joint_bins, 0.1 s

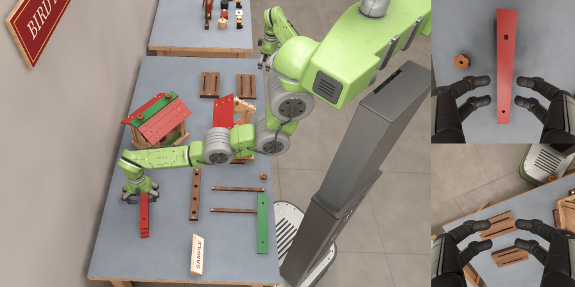R joints 11 -2 53 58 126 141 0, 522 -279 199, 0 0 -100, -43 90 0, 37, tips 18 -26 131, 18 26 131, -18 26 131, -18 -26 130. L joints 45 8 46 24 28 -93 36, 416 536 44, 0 0 -100, -59 -81 0, 39, tips 18 28 131, 18 -27 131, -18 -27 130, -18 27 130. Torso joints 843. Base. Camera -270 803 1254, 45 -43 -78, -68 -73 1

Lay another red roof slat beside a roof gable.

128 128 128 128 128 128 128 74 128 128 128 128 128 128 128 128 128 128 128 128 127 128 127 128 127 129 128 78 128 128 128 128 128 128 128 128 128 128 128 128 128 128 128 128
